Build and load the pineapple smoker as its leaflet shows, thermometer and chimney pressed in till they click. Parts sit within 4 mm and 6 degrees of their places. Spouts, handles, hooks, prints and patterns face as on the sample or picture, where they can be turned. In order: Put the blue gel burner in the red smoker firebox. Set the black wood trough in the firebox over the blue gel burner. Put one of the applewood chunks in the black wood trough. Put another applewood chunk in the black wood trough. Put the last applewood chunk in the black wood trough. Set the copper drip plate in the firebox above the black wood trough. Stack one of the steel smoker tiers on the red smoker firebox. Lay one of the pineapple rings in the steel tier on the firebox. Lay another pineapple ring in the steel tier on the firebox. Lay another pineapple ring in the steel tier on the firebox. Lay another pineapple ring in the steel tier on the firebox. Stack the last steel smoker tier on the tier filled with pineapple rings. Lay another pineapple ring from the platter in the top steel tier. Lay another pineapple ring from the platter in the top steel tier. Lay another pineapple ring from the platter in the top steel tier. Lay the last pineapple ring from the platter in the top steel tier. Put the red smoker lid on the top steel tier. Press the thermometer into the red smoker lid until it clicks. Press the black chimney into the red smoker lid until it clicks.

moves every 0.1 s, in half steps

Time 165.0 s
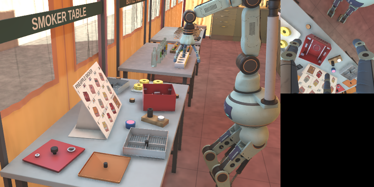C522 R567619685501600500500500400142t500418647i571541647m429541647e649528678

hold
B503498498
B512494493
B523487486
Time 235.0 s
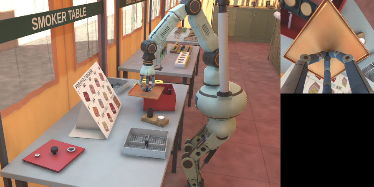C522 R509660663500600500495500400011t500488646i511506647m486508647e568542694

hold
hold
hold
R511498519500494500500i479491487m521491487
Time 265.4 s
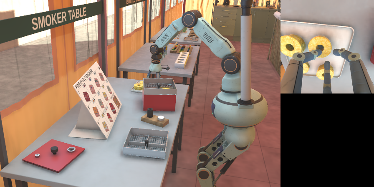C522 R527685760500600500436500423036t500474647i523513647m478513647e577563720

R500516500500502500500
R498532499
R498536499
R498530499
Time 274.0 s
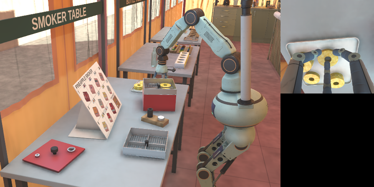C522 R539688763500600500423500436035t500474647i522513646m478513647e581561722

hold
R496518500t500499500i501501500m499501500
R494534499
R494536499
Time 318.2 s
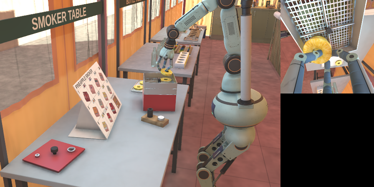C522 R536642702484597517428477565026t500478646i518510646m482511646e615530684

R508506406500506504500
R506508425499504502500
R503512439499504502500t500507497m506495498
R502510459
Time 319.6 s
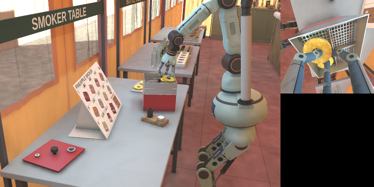C522 R537648685484597517431476568026t500478646i518510646m482510647e613531681

R499536497499500497500
R500530500
R500524500
R500514500
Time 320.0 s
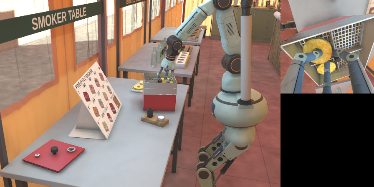C522 R537654685485597517431477569026t500478646i518510646m482510647e608533681

hold
R500500500
hold
hold
R500502500t500504499i497498499m503497499
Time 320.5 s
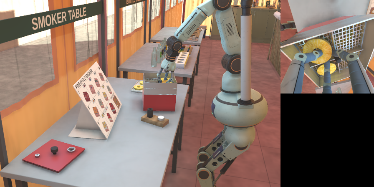C522 R537655685485597517431477569026t500478646i518510646m482510647e608533681

Rt500500501i499500500m501500500
R500500500t500498500i502501500m498501500
R500496500t500496500i503502500m497502500
R500490500t500497499
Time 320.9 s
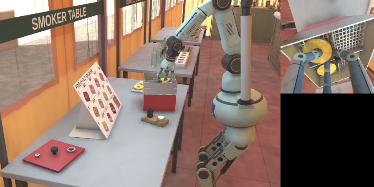C522 R537655685485597517431477569031t500476647i520511647m480511647e608533681

R500482500i502501500m497502500
R500462500i502501500
R498446508500502500500
R484450541498506499500i501501500
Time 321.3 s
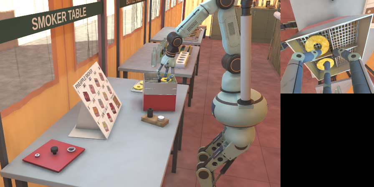C522 R536647685485597517431477569036t500474646i522512647m477513647e613531681

R470466579495512497500
R460482605493516496500
R454494618492520498500
R455500620494522499500
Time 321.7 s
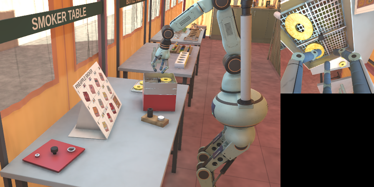C522 R529643705488598513439483577037t500474646i523513647m477513647e608533685

R456502621495522497500
R456512617493524496500
R457528610493526496500
R463556600493524496500
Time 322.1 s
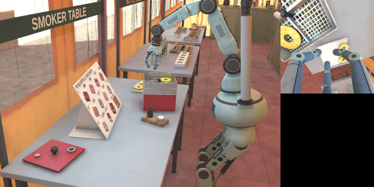C522 R519645731493599508454490588037t500474646i523513647m477513647e594541696

R467582586493524496500
R470596579495524497500
R471600573495524497500
R473600569495522497500
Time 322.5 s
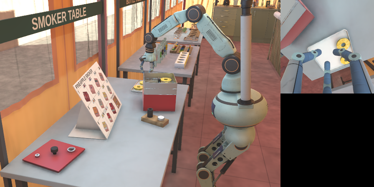C522 R513664748497600503470496595037t500474646i523513647m477513647e579556709

R475596566496520498500
R478584558497516496500
R481572548499512497500
R485554535500506500500
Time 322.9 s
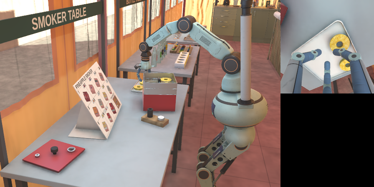C522 R508682761500600500482500598037t500474646i523513647m477513647e569573720

R490540526500504500500
R493522514
R497508505
hold
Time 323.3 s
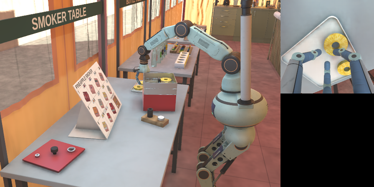C522 R506688765500600500484500599037t500474646i523513647m477513647e567579723

hold
hold
R496508500500490500500
R493518501500480500500
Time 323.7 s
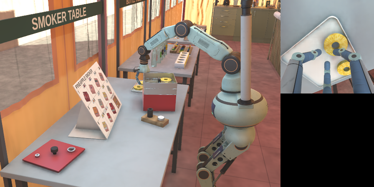C522 R506689765500600500481500598037t500474646i523513647m477513647e567580723

R493522501500476500500
R495520502500478500500
R498522499500486500500
R500522500
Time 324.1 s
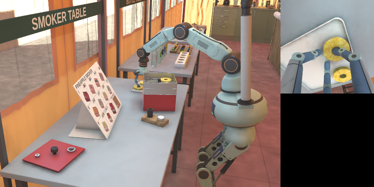C522 R505693765500600500466500594037t500474646i523513647m477513647e565583724

R500516500
hold
R500502500
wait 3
Rt500504501i496498500m505497500
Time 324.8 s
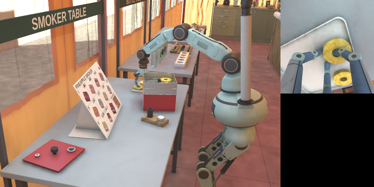C522 R505696765500600500466500594037t500474646i523513647m477513647e565585724

hold
Rt500505500i496497500m505497499
Rt500506500i495497500m506497500
Rt500503499i497499499m504498499
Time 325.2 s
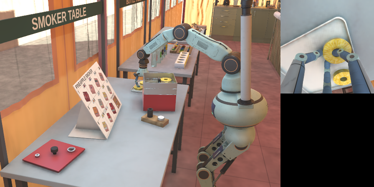C522 R505695765500600500466500594028t500479648i520511648m481511648e565585724

Rt500505497i493496496m507496496
Rt500506496i492495495m509495495
Rt500506497
R500496500m507496497
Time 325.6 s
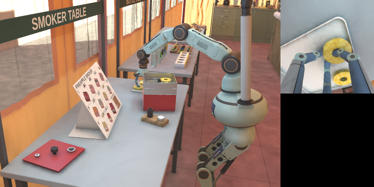C522 R505696765500600500466500594026t500479646i519511646m482510646e565585724

R500492500i491495497
R500484500m508496497
R500476500i491495496
R501464498t500506498
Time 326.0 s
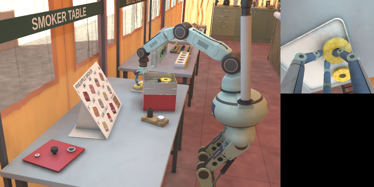C522 R505691765500600500466500594026t500479646i519511647m482510646e566583724

R501452494500502500500
R505440480498506499500
R509424462495512496500
R513414446494518495500
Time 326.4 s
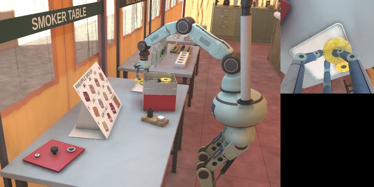C522 R507677759502600498473502596026t500479646i519511646m482510646e569574720

R515408438495520493500
R516406435493522492500
R517404433494526490500
R517406433494526490500
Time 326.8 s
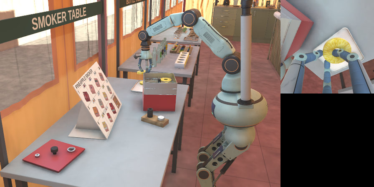C522 R510657745507600494490507599026t500479646i519511646m482510646e575560711

R516406435494526490500
R518420422493526488500
R523452407493526488500m508497497
R524478396495524488500
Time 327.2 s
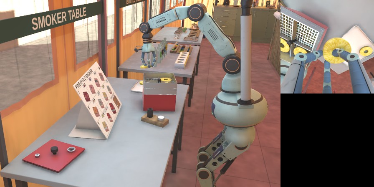C522 R515643727513598488510511599026t500479646i519511646m482510646e581551703

R525492394495522491500
R524502400495518491500
R523506411497514492500
R517510428498512495500
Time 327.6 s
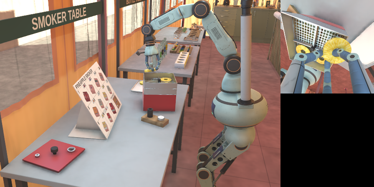C522 R520643706517597484523512597026t500479646i519511646m483510646e585546695

R515510443497508496500
R509508462
R505506480498502499500
R502502492
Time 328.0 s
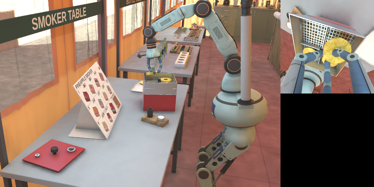C522 R522645699517597483526512596026t500479646i519511646m483510646e587544692

R499500497
hold
hold
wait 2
R497514501502500501500
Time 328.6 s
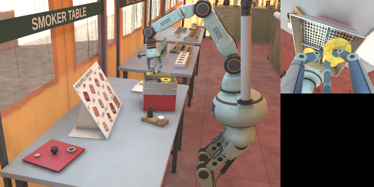C522 R522645699517597483526512596026t500479646i519511646m483510646e587544692

R496530500504498500500
R497536501504498500500
R497534501504500502500
R500528500
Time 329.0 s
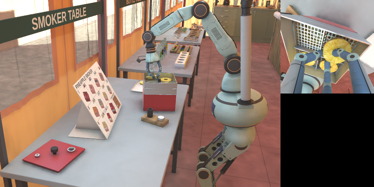C522 R521653699517597486526510596026t500479646i519511646m483510646e584546692

R502522501
R500514500
R500506500
hold
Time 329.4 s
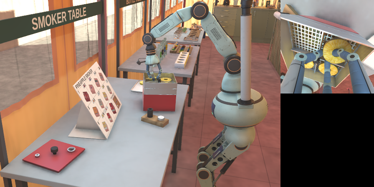C522 R521655699517598486526510596026t500479646i519511646m483510647e583547692

hold
hold
R500502500t500503499i495497498m504499498
Rt500501500i499500500m501500500
R500500500t500498500i502501500m498501500
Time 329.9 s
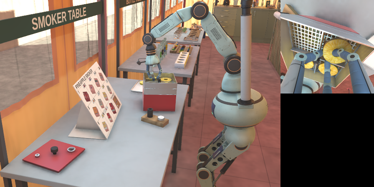C522 R522655699517598486526510596027t500479646i520511647m482511647e583547692

R500496500t500496500i503502500m497502500
R500490500
R500482500m497502500
R500464500t500499500
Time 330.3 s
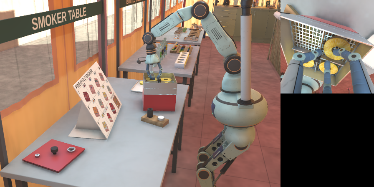C522 R522653699517598486526510596034t500475647i523513647m479513647e583546692

R498448508
R497448538502500501500t500499500m499500500
R494460575504502502500
R492480603504502502500
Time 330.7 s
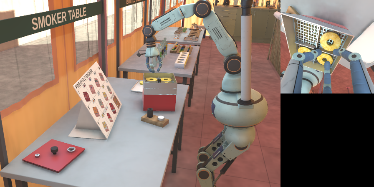C522 R521643707516598487526509596036t500474647i523513647m478513647e587545694

R490496615503502504500
R490512617505504504500
R490526615506504505500
R491544609506502505500
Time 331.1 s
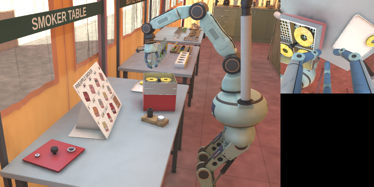C522 R519645732512599489528507596036t500474647i523513647m477513647e583550703

R491560605508502506500
R491566600508504506500
R491566600508504506500
R492568603507504508500
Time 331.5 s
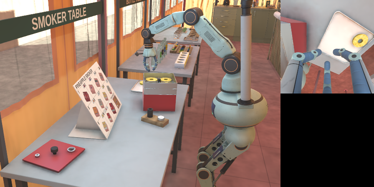C522 R517658755508599493530504595036t500474647i523513647m477513647e577560715

R493568601507504508500
R491568600506504505500
R489566599506502505500
R490566598506502505500
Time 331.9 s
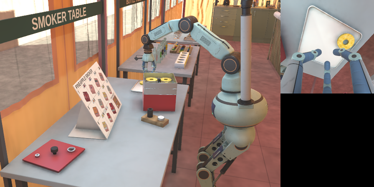C522 R515673777504600496533502595036t500474647i523513647m477513647e573575728

R491560591506502505500
R493554579505502504500
R493546565505502504500
R495536551
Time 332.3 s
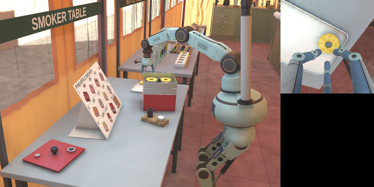C522 R513684795501600499534500594036t500474647i523513647m477513647e572593738

R495526538
R497514521
R498506508
hold
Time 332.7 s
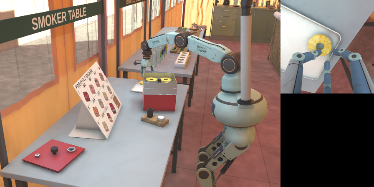C522 R513688800501600500534500594036t500474647i523513647m477513647e571601741

hold
hold
R496516500501502503500
R491532500
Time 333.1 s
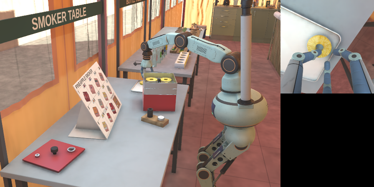C522 R512690800500600500535500594036t500474647i523513647m477513647e571601741

R494536499
R497528501
R500518500
R500508500
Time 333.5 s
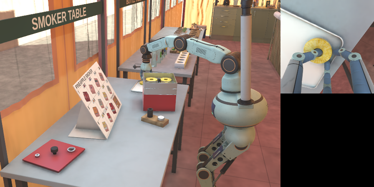C522 R511695800500600500535500594036t500474647i523513646m477513647e571605742

R500504500
hold
hold
Rt500505500i496498500m505497500
hold
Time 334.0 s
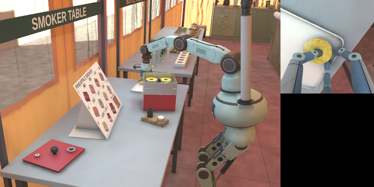C522 R511696800500600500535500594035t500475647i522513647m478513647e571606742

Rt500505500i496498500m505497500
Rt500499500i496498500m501500500
Rt500499500i496497500m500500499
Rt500502500i499499500m502498499
Rt500507498i496498498m507495497
